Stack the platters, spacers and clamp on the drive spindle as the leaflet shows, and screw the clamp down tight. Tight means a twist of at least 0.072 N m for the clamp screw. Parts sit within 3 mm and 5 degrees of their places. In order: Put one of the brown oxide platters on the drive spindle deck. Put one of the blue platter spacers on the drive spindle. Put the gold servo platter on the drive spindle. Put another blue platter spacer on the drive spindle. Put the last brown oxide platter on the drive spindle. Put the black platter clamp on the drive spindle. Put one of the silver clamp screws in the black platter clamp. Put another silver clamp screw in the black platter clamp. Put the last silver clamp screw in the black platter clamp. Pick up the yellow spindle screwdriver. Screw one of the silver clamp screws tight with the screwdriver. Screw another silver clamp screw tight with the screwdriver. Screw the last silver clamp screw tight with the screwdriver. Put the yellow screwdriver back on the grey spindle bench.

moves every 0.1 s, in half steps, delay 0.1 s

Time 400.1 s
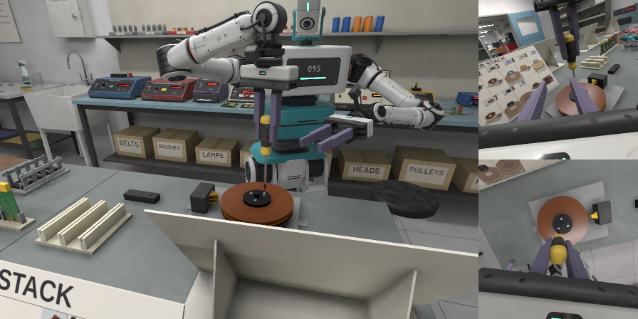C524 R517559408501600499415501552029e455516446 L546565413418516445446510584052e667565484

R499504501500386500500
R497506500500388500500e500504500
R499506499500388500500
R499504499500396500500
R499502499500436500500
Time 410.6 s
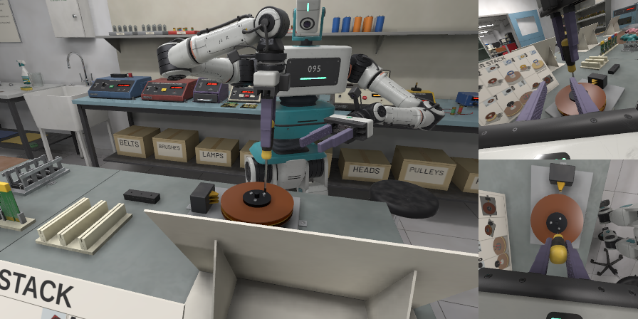C524 R517562408500600499518502598029e456515446 L546565413418516445446510584052e667565484

R499504501500384500500e496508501
R500504503500384500500
R499502501499384501500
R497502500499382501500e500502500
R499502501500382500500
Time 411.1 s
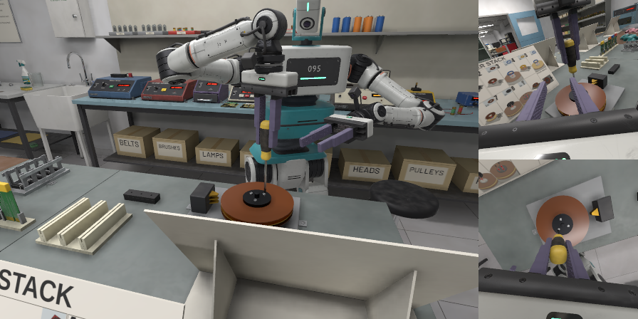C524 R517563408500600499419501559029e455518445 L546565413418516445446510584052e667565484

R499504501500384500500
R497508500500400500500
R501506499500482500500
R503504500501572499500e496494504
R503504500500610497500
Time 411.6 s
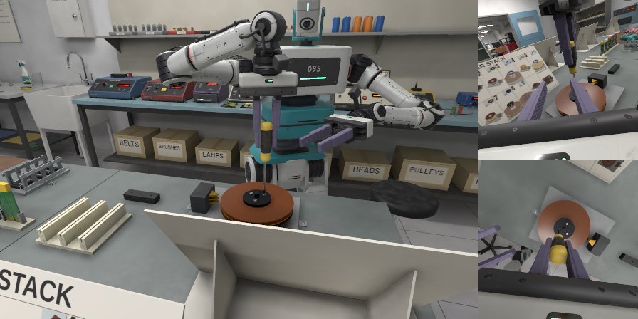C524 R517563408500600499400500503029e455520445 L546565413418516445446510584052e667565484

R503504500500618497500
R504504499500620497500e503490500
R506504497501620499500
R504504496499618499500
R503504497499618499500
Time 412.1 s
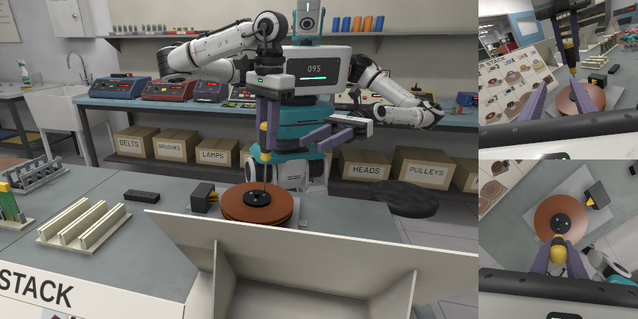C524 R517563408499600499459501591029e455517445 L546565413418516445446510584052e667565484

R502504496497620497500e496494504
R502504496499620499500
R502504496499620499500
R502504496499618499500e500490503
R499504496499618499500
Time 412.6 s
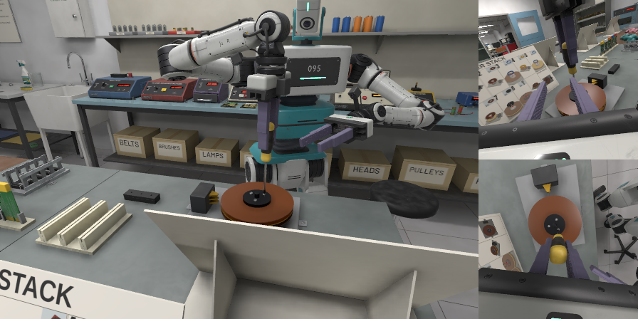C524 R517563408498600500565501576029e456516445 L546565413418516445446510584052e667565484

R499504496499618499500
R499504496497620500500
R499504499497620500500e498488504
R499504499497618500500
R497504497499618499500
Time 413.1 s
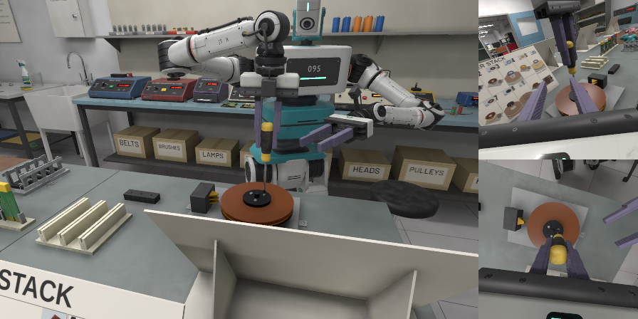C524 R517563408499600501597501475029e456513446 L546565413418516445446510584052e667565484

R497504497499618499500
R497504500500618500500e497490506
R499504501499618501500
R499504501499610501500
R500504500500568500500
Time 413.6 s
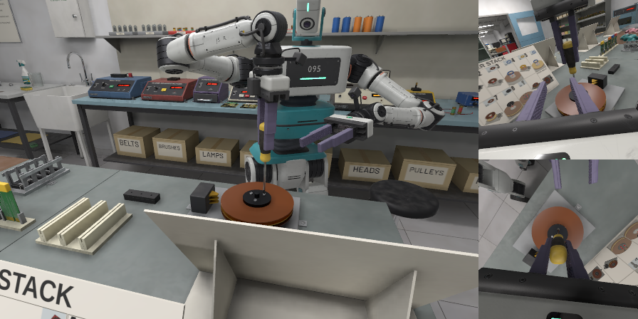C524 R517563408500600501520501402029e455511447 L546565413418516445446510584052e667565484

R499504499500524500500
hold
hold
R499496499500452500500
R500488497500402500500e503500497
